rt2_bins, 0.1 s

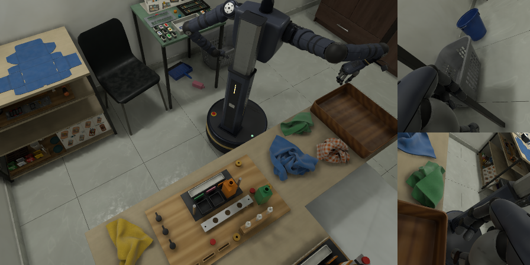R 31 -559 1022, 1 0 -100, -71 70 0, 20, tips 14 29 124, 23 65 125, 6 64 125, -10 40 66, -21 39 60. L 242 352 562, 17 2 -98, -98 -14 -17, 24, tips 15 -19 124, 15 -74 125, 6 -44 74, -10 -40 66, -22 -39 60. Base. Camera -1295 -488 2056, 45 31 -83, 59 -81 1

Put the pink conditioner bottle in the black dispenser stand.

0 128 128 128 128 128 128 202 128 128 128 128 128 128 128 128 128 128 128 128 128 128 128 128 128 128 128 128 128 190 128 128 128 128 128 128 128 128 128 128 128 128 128 128 128 142 128 141
